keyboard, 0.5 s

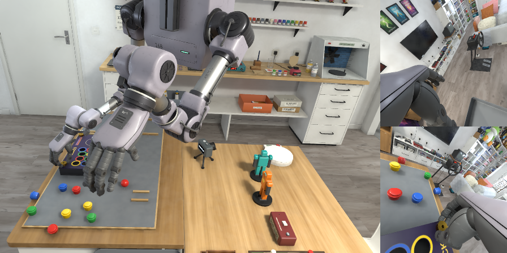R -509 771 991, 2 100 0, -67 1 -74, 18, tips 15 30 124, 22 62 125, 5 63 125, -12 43 55, -28 40 51. L -131 361 452, 0 100 0, 58 0 82, 96, tips 15 12 123, 26 -105 124, 5 -106 125, -16 -106 122, -40 -102 103. Base. Camera 1723, 3 48 87, 100 -7 0

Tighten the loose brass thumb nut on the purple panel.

R> a1 e58 x16 thumb 0 4 -1 index 0 -2 -1 middle 0 -1 -1
